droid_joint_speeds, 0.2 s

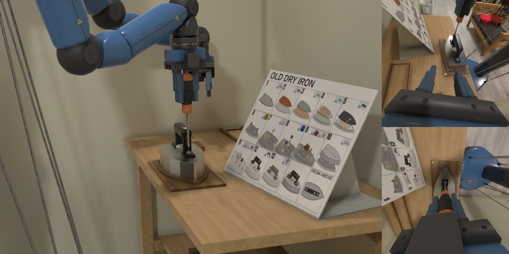R joints -29 12 100 -1 -112 105, 445 -15 1018, 0 -1 -100, -97 -24 0, 30. L joints 19 34 46 43 -108 59, 542 223 990, -20 -76 -62, -97 26 0, 44. Torso joints 841. Base. Camera 72 -1555 1296, 23 95 -22, 97 -25 -3

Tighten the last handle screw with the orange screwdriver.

[0.02, 0.02, -0.03, 0.03, -0.03, 1.95, 0.99, 0.00, 0.00, 0.01, 0.00, 0.00, 0.00, 0.53, 0.000, 0.000, 0.000, 0.00]
